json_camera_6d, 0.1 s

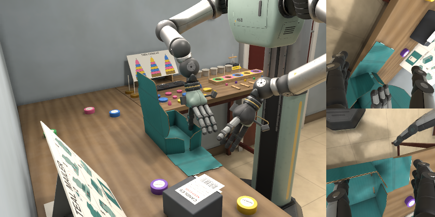R 139 75 1095, 17 98 7, 37 0 -93, 126, tips 0 -76 145, 23 74 147, 0 74 147, -23 74 147. L 217 113 1001, -60 80 -1, -36 -29 -88, 126, tips 0 76 145, 23 -74 147, 0 -74 147, -23 -74 147. Base. Camera 566, -5 -93 -37
{"right": {"position": [0.139, 0.075, 1.095], "rotation": [0.913, -0.187, 0.363, 0.369, -0.002, -0.929], "gripper": 0.126, "thumb": [0.000, -0.076, 0.145], "index": [0.023, 0.074, 0.147], "middle": [0.000, 0.074, 0.147], "ring": [-0.023, 0.074, 0.147]}, "left": {"position": [0.217, 0.113, 1.001], "rotation": [0.711, 0.526, -0.466, -0.365, -0.290, -0.885], "gripper": 0.126, "thumb": [0.000, 0.076, 0.145], "index": [0.023, -0.074, 0.147], "middle": [0.000, -0.074, 0.147], "ring": [-0.023, -0.074, 0.147]}, "base": [0.000, 0.000, 0.000]}

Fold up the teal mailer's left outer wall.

{"right": {"position": [0.153, 0.073, 1.100], "rotation": [0.912, -0.190, 0.363, 0.370, -0.002, -0.929], "gripper": 0.126, "thumb": [0.000, -0.076, 0.145], "index": [0.023, 0.074, 0.147], "middle": [0.000, 0.074, 0.147], "ring": [-0.023, 0.074, 0.147]}, "left": {"position": [0.217, 0.113, 1.001], "rotation": [0.711, 0.526, -0.466, -0.365, -0.290, -0.885], "gripper": 0.126, "thumb": [0.000, 0.076, 0.145], "index": [0.023, -0.074, 0.147], "middle": [0.000, -0.074, 0.147], "ring": [-0.023, -0.074, 0.147]}, "base": [0.000, 0.000, 0.000]}
